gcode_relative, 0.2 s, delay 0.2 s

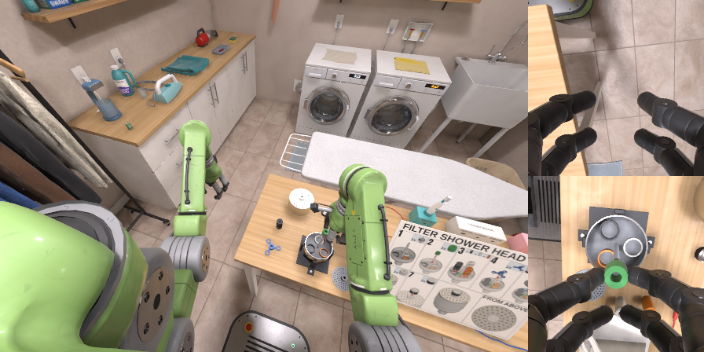R 429 -94 1070, 0 0 -100, 99 12 0, 17, tips 18 -16 147, 18 17 147, -18 11 145, -18 -11 145. L 456 337 1072, 0 0 -100, 14 99 0, 34, tips 18 25 147, 18 -25 146, -18 -25 146, -18 25 146. Base. Camera 106 25 1680, 60 20 -77, 32 -95 0

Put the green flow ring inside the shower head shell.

T1 G91 G1 X0.4 Y0.3 Z-0.2 A0.0 B0.0 C0.0 S1.9
T1 M100 (index) 0.0 -1.6 -0.3
T1 M100 (middle) 0.0 -1.6 0.2
T1 M100 (ring) 0.0 2.1 -0.3
T2 G91 G1 X0.0 Y0.0 Z0.0 A0.0 B0.0 C0.0 S34.4
